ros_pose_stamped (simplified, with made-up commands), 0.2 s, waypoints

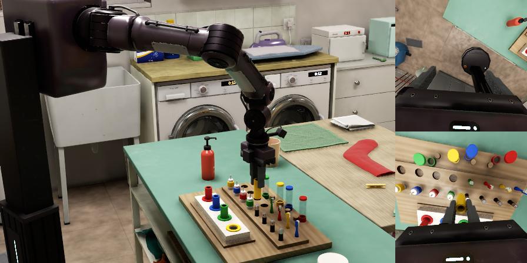R 433 -420 133, 0 0 -100, -19 -98 0, 22. L 369 299 535, 0 0 -100, 0 -100 0, 110. Base. Camera -718 -1385 809, 65 69 -32, 72 -69 -3
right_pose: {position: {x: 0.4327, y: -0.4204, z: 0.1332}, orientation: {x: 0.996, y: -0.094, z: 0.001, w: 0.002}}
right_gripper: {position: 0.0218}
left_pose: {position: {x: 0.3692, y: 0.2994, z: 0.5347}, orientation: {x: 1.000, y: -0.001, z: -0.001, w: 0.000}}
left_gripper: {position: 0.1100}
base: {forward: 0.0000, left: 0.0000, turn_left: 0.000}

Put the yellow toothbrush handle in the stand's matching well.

right_pose: {position: {x: 0.3827, y: -0.4327, z: 0.1384}, orientation: {x: 0.995, y: -0.095, z: -0.002, w: 0.000}}
right_gripper: {position: 0.0000}
left_pose: {position: {x: 0.3683, y: 0.2992, z: 0.5345}, orientation: {x: 1.000, y: -0.001, z: 0.000, w: 0.000}}
base: {forward: -0.0001, left: -0.0002, turn_left: 0.000}
